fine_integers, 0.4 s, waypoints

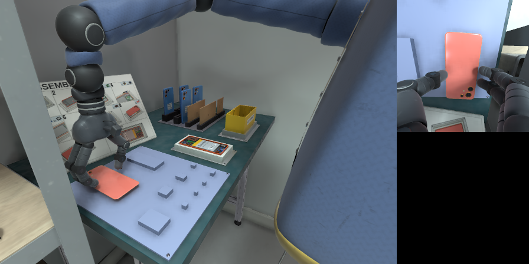R 604 253 43, 0 1 -100, -21 98 1, 65, tips 0 -44 172, 15 43 173, -15 43 173. Camera 96 413 366, 63 -67 -39, -73 -68 1
60378,25303,4345,-3331,31229,158,6517,0,-4433,17150,1517,4326,17279,-1517,4342,17292

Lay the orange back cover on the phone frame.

60331,25069,2743,-3335,31285,282,6541,0,-4495,17227,1517,4315,17287,-1517,4331,17301
